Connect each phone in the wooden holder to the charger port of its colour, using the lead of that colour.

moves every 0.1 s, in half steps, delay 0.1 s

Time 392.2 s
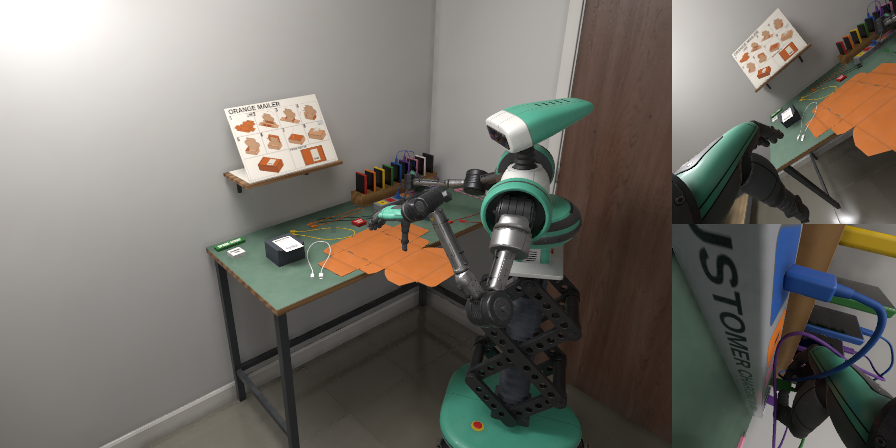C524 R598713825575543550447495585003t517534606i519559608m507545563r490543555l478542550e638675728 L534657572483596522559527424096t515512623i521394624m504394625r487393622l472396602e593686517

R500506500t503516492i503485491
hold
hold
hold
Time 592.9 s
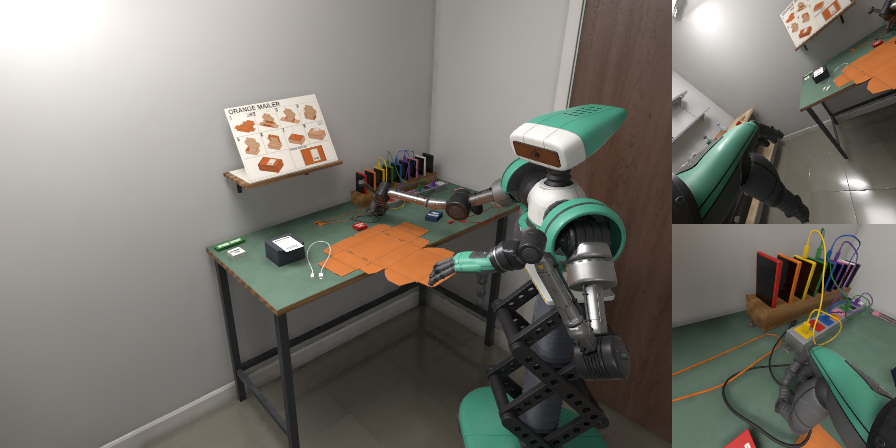C524 R529721754462591516539500592000t518540605i519554607m507544564r490542557l478541552e611678677 L566657498477596515582527450096t515512623i521394624m504394625r487393622l472396602e642686466

hold
R500496500
R506476499
R513452500498502499500
R516428499
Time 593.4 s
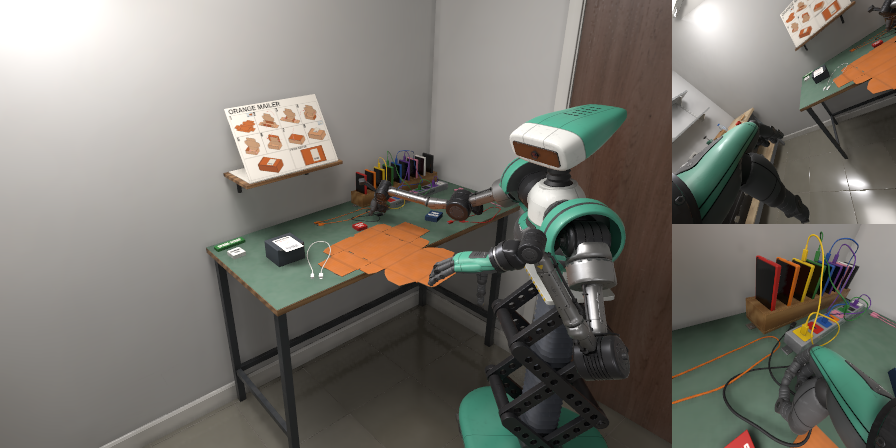C524 R531716753463591516539500592000t518540605i519554607m507544564r490542557l478541552e612679678 L566657498477596515582527450096t515512623i521394624m504394625r487393622l472396602e642686466

R513414500
R511406498t501504498i501497498
R508404499t500503499r500501499
R506404499e494470515
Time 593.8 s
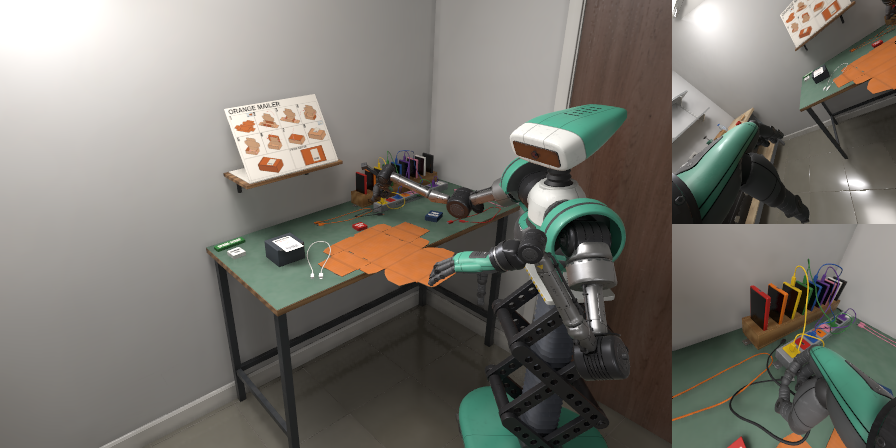C524 R533697753463591516540500592000t518540605i519554607m507544564r490543557l478541552e612676680 L566657498477596515582527450096t515512623i521394624m504394625r487393622l472396602e642686466

R506404499
R508404499
R508406499
R510408500500498500500
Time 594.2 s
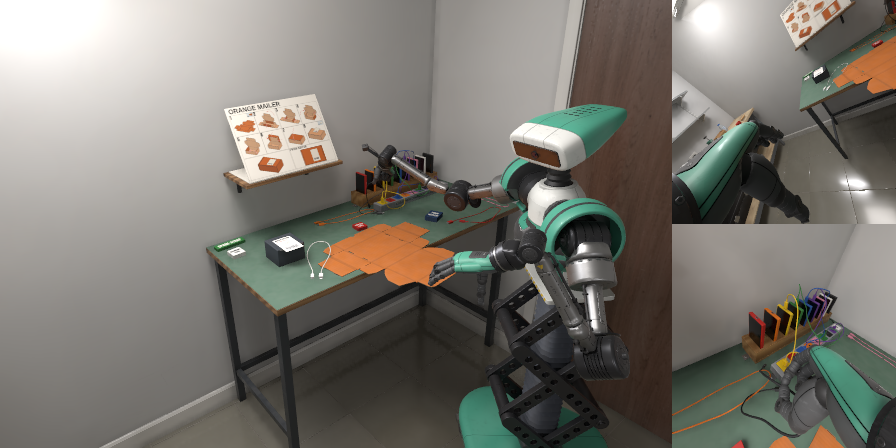C524 R534677753463591516540500592000t518541605i519554607m507544564r490543556l478541551e610669683 L566657498477596515582527450096t515512623i521394624m504394625r487393622l472396602e642686466

R512412501500496500500
R516418502500492500500
R518422503500490500500
R519426504500490500500
